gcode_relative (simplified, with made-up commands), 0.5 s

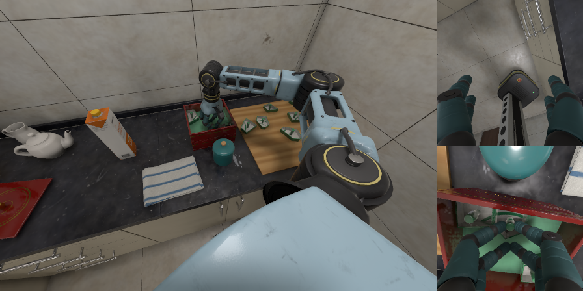R 496 -334 853, 6 -1 -100, 22 98 1, 8, tips 18 -12 130, 19 12 131, -19 6 128, -19 -6 128. L 289 406 940, 0 0 -100, 67 -74 0, 112, tips 19 66 131, 19 -66 131, -19 -66 131, -19 66 131. Base. Head -40 52. Camera 110 -48 1299, 47 -40 -78, -64 -77 0

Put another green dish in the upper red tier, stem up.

T1 G91 G1 X-0.2 Y0.4 Z-0.8 A0.0 B0.0 C0.0 S15.6
T1 M100 (thumb) 0.0 -10.9 3.3
T1 M100 (index) 0.0 16.2 6.1
T1 M100 (middle) 0.0 7.0 2.0
T1 M100 (ring) 0.0 -6.7 2.0
